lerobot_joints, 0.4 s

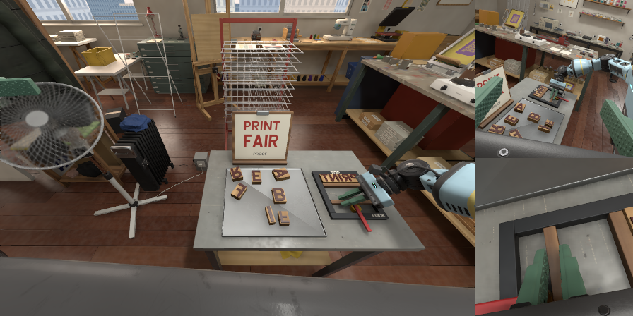R joints 94 65 -110 78 -38 63 -105, 445 -366 22, -4 69 -72, 100 6 0, 14. L joints 38 46 41 132 -53 83 -6, 275 291 456, 36 -93 -7, -93 -36 -1, 110. Torso joints 495. Base. Camera 124 5 542, 71 4 -71, 6 -100 0
{"right_j1.pos": 93.5, "right_j2.pos": 65.1, "right_j3.pos": -110.5, "right_j4.pos": 77.9, "right_j5.pos": -37.5, "right_j6.pos": 63.2, "right_j7.pos": -105.2, "right_grip.pos": 12, "left_j1.pos": 37.6, "left_j2.pos": 45.9, "left_j3.pos": 41.1, "left_j4.pos": 132.4, "left_j5.pos": -53.4, "left_j6.pos": 82.6, "left_j7.pos": -6.5, "left_grip.pos": 100, "t1.pos": 495.4, "forward.pos": 0.0, "left.pos": 0.0, "turn_left.pos": 0.0}

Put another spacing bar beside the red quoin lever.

{"right_j1.pos": 93.4, "right_j2.pos": 65.2, "right_j3.pos": -110.5, "right_j4.pos": 78.2, "right_j5.pos": -37.6, "right_j6.pos": 62.9, "right_j7.pos": -105.3, "right_grip.pos": 26, "left_j1.pos": 37.6, "left_j2.pos": 45.9, "left_j3.pos": 41.2, "left_j4.pos": 132.4, "left_j5.pos": -53.3, "left_j6.pos": 82.6, "left_j7.pos": -6.5, "left_grip.pos": 100, "t1.pos": 495.3, "forward.pos": 0.0, "left.pos": -0.2, "turn_left.pos": 0.0}
